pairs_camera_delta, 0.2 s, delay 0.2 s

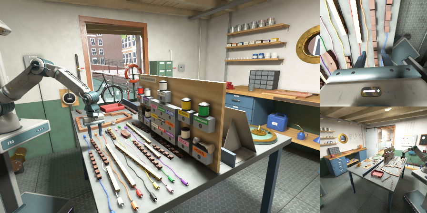R -381 169 970, 2 97 25, -82 16 -56, 45. Base. Camera 1348, -2 -97 -25

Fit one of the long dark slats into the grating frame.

position x=+3 y=+5 z=-4 rotation rx=+0.0 ry=+0.0 rz=-0.2 | base forward=+0 left=+0 turn_left=+0.0
